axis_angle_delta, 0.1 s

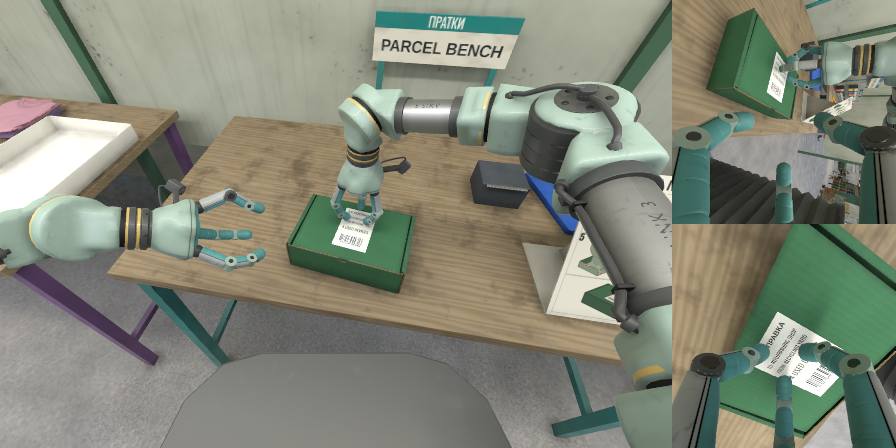R 569 -49 106, 1 -1 -100, -95 30 -1, 35, tips 0 -26 147, 22 13 147, -22 13 147. L 434 146 198, 34 -83 -45, 49 -25 84, 70, tips 0 43 147, 37 -21 147, -37 -22 147. Base. Head 0 48. Camera 105 2 588, 67 0 -75, 0 -100 0

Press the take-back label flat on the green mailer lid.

right position: -0.2 0.0 -1.3; rotation: 0.13 0.99 0.04 0.8; gripper: 3.5; thumb: 0.0 0.0 0.0; index: 0.0 0.0 0.0; middle: 0.0 0.0 0.1
left position: 0.0 0.0 0.0; rotation: 0.93 0.30 -0.22 0.1; gripper: 7.0; thumb: 0.0 0.0 0.0; index: 0.0 0.0 0.0; middle: 0.0 0.0 0.0
base: 0.0 0.0 0.0
